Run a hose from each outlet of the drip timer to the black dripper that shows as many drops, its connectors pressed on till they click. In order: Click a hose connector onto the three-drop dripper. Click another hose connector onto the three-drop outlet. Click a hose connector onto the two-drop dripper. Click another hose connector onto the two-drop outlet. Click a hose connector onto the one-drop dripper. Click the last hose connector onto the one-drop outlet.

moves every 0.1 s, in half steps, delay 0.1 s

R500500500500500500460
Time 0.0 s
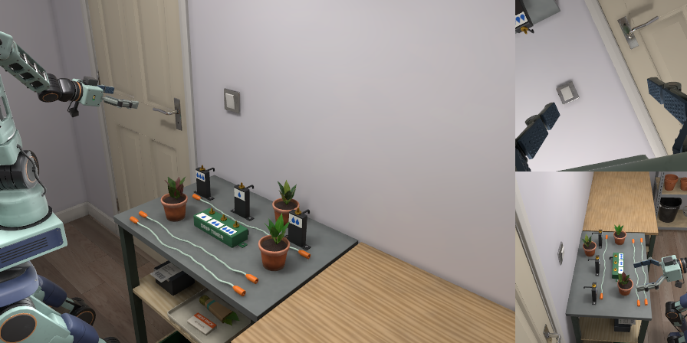C525 R382604627560531574427483566138e336534502

R502502500501504504460
R506502499504512510460
R514504500507526519460
R522510499511542529460
R528514496513552534460
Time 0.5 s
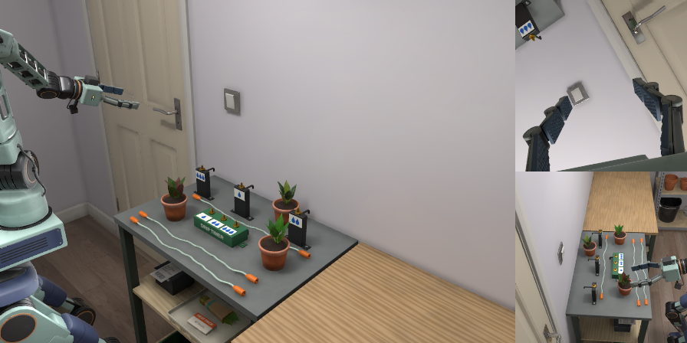C525 R384604627566534567439473575097e336534505

R527516494516554536460
R531516491518556536460
R533516491518558536470
R533516491520560535500
R535516489519560533500
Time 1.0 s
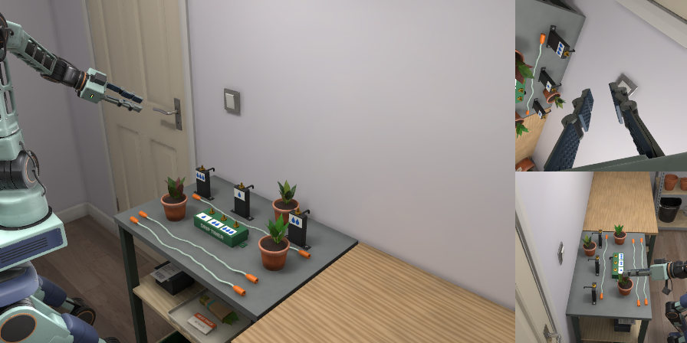C525 R392608625579551534496448585030e334533521

R537518488521560531500
R537518488521560529500
R536516486520560527500
R538516484520560527500
R538518484520562527500
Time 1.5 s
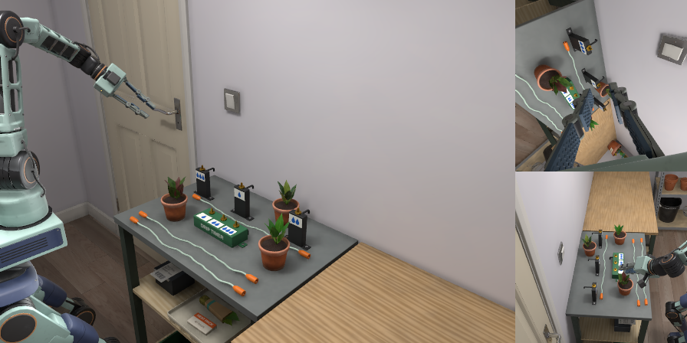C525 R402613621572570502556441558030e335535537

R538518486518562526500
R538518484518564524500
R540520484520564523500
R540520482520564523500
R542520481520564523500
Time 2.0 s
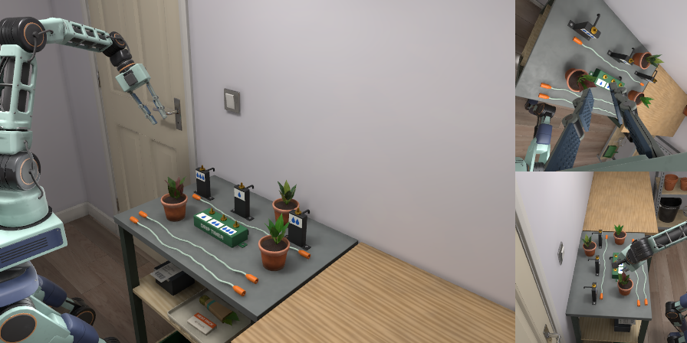C525 R413618616544587479589455498030e344542554

R542522483518564524500
R540524484518562522500
R540524482518562522500e547530531
R538524482516564522500e553532526
R540526484516564522500
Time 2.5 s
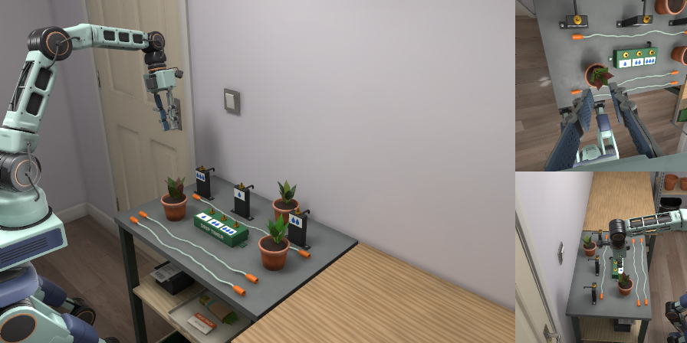C525 R423625612510597478577478440030e358550563

R542530483516564524500
R540532482516564524500
R538534484516564524500
R536536486516562524500
R536538486516564524500
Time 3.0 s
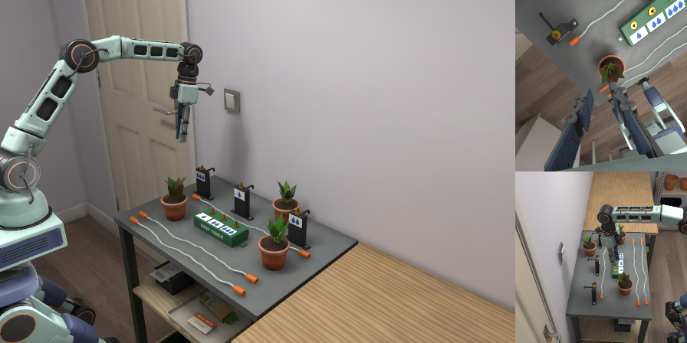C525 R433632608482598493536500407030e372557563

R536544486514564526500
R537548488516562526500
R535554493516562526500
R531560493516562528500
R528570500518562527500
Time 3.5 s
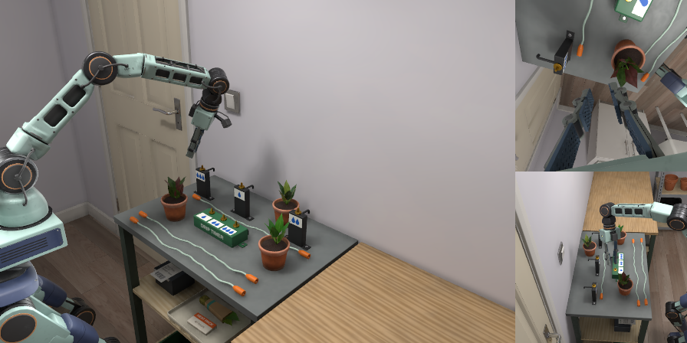C525 R443645605463590524475515405030e388564558

R527582504518562527500
R520592509518556527500
R511600517518550524500e535536493
R500602526513540518500
R491600534510530515500
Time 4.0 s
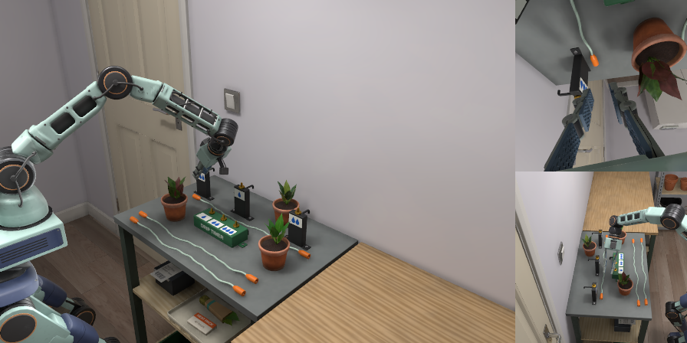C525 R448672609464572560425516436030e400575553

R487586534507520509500
R487570532505512503500
R486548526
R489530518500502500500
R495514509
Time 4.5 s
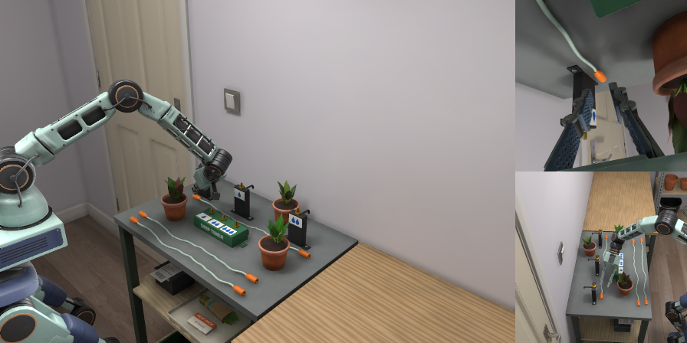C525 R445689616467567566418514445030e404583555

R499506504
hold
hold
R498500500
R495508507
R488518516
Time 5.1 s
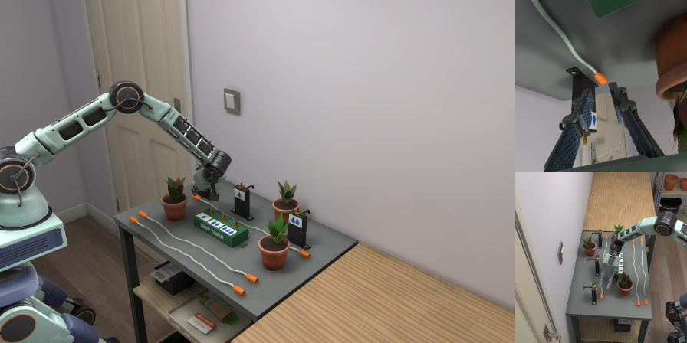C525 R445690617467568566418514445030e404583555

R484528525500498500500
R480532527
R482534527
R485534523
R492524515
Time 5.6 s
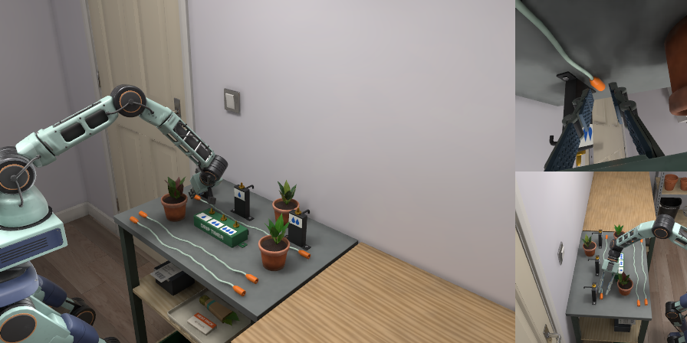C525 R440698624467567566418514444030e405589559

R495516509
hold
hold
R498504502500500500470
hold
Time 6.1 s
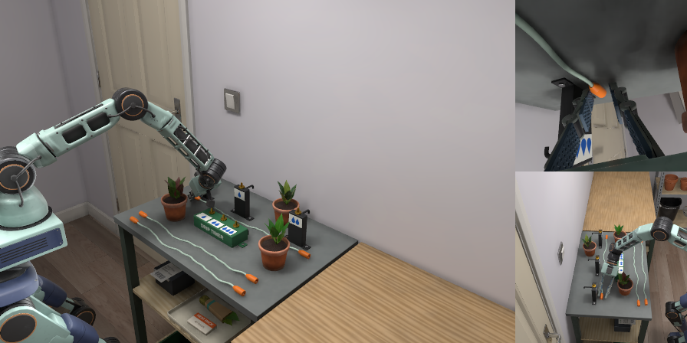C525 R439700625467567566418514444030e405590560

hold
hold
R500502498
hold
hold
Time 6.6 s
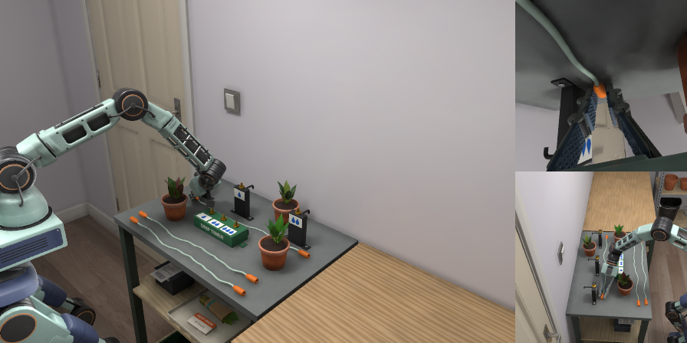C525 R439701625467567566418514444017e405590560

R500502498498500500500
hold
hold
R507490491
R515476481500500498500
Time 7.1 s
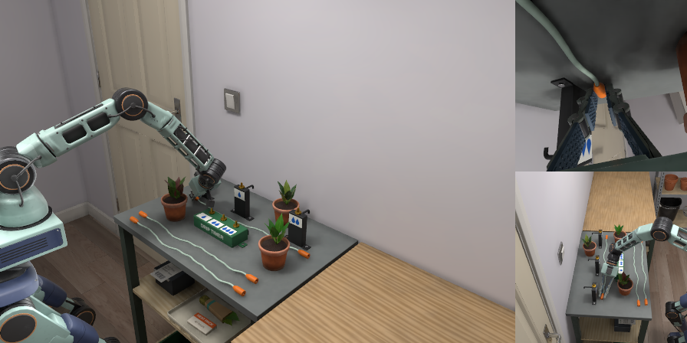C525 R439700625466568566418514444017e405590560

R528450469499498496500e494470487
R536432456499498496500e491462481
R541418451499498494500
R539414449501498494500
R535412452501496494500
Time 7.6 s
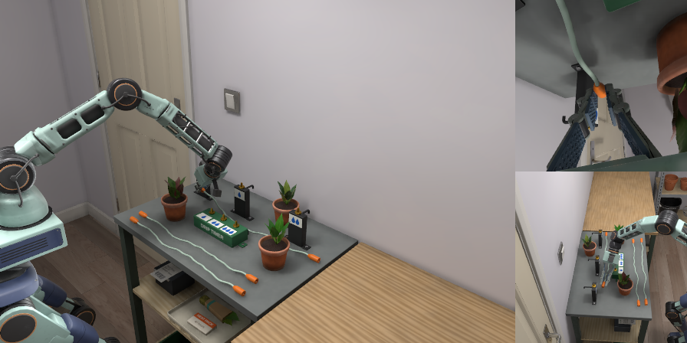C525 R449682614469569565420518443017e403579554

R533410452499496492500
R530406457498496490500
R524406460500496488500
R520404460500494486500
R515400465500494486500
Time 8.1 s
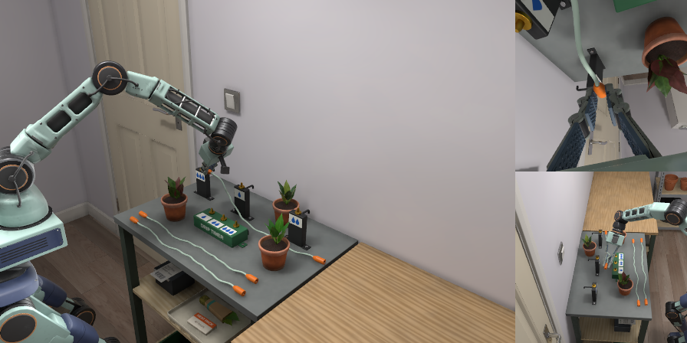C525 R456659603474572564423525441017e398568547

R510396470497492482500e457450484
R502398475497492478500e450448488
R492400487498490474500
R483402493495488470500
R474412504495486468500
